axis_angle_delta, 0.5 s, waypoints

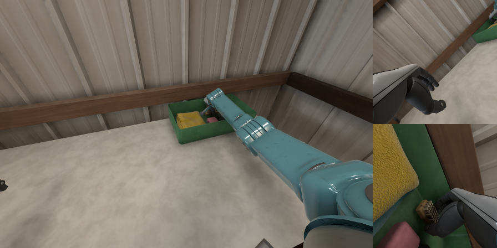R 707 -563 41, 6 -43 -90, 96 -23 18, 31, tips 15 22 124, 21 68 125, 4 68 125. L 522 243 176, 38 -14 -91, -86 31 -41, 37, tips 15 -21 124, 21 -73 125, 4 -73 125. Base. Head -32 38. Camera 168 -46 509, 67 -42 -62, -53 -85 0

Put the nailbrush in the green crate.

right position: 0.0 0.0 -0.6; rotation: -0.32 -0.76 0.57 0.1; gripper: 1.6; thumb: 0.1 1.8 -0.5; index: 0.0 -1.2 -0.3; middle: 0.0 -0.7 -0.2
left position: 0.0 0.0 0.0; gripper: 3.8; thumb: 0.0 0.0 0.0; index: 0.0 0.0 0.0; middle: 0.0 0.0 0.0
base: 0.0 0.0 0.0
head: 0.1 0.0
